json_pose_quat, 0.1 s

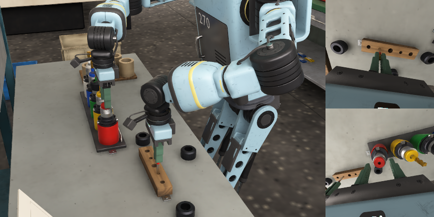R 490 90 164, 1 0 -100, 0 -100 0, 54. L 391 341 91, 0 -1 -100, -5 -100 0, 7. Base. Camera 650 1184 727, -27 -84 -48, -95 31 0
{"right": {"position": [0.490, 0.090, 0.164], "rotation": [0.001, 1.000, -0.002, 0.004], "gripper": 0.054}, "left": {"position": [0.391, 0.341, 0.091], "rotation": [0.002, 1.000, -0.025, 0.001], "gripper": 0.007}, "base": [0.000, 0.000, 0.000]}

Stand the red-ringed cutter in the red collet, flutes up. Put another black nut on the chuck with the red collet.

{"right": {"position": [0.476, 0.078, 0.192], "rotation": [0.000, 1.000, -0.002, 0.000], "gripper": 0.072}, "left": {"position": [0.392, 0.337, 0.123], "rotation": [0.002, 1.000, -0.025, 0.000], "gripper": 0.000}}
